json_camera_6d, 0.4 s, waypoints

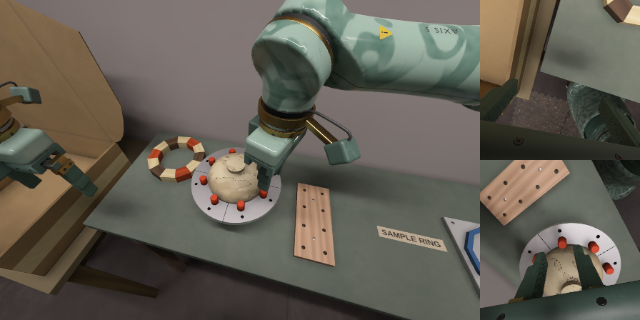R 57 29 335, -1 66 75, -60 60 -53, 36. L -334 46 332, 0 65 76, 99 11 -10, 110. Base. Camera 430, 0 -65 -76
{"right": {"position": [0.057, 0.029, 0.335], "rotation": [0.799, 0.456, -0.392, -0.601, 0.599, -0.529], "gripper": 0.036}, "left": {"position": [-0.334, 0.046, 0.332], "rotation": [0.148, -0.748, 0.647, 0.989, 0.112, -0.097], "gripper": 0.110}, "base": [0.000, 0.000, 0.000]}

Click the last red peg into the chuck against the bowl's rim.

{"right": {"position": [0.103, 0.005, 0.288], "rotation": [0.799, 0.452, -0.397, -0.602, 0.601, -0.526], "gripper": 0.100}, "left": {"position": [-0.334, 0.046, 0.332], "rotation": [0.148, -0.748, 0.647, 0.989, 0.112, -0.097], "gripper": 0.110}, "base": [0.000, 0.000, 0.000]}
